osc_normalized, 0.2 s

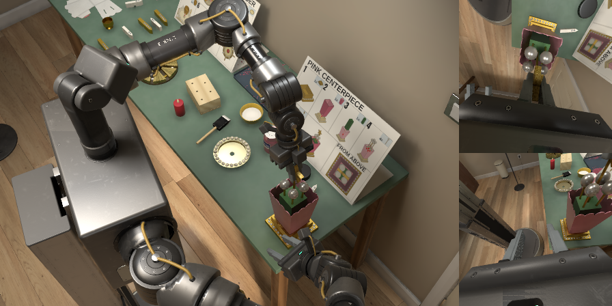R 374 -170 270, -26 78 -57, 95 31 0, 45. L 499 -16 318, 5 -24 -97, 98 20 0, 12. Base. Camera 90 -694 1565, 18 54 -82, 92 -40 -6

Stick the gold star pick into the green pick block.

[0.000, 0.000, 0.000, 0.000, 0.000, 0.000, 0.19, 0.001, 0.003, -0.014, 0.000, 0.000, 0.000, 0.86, 0.000, 0.000, 0.000]
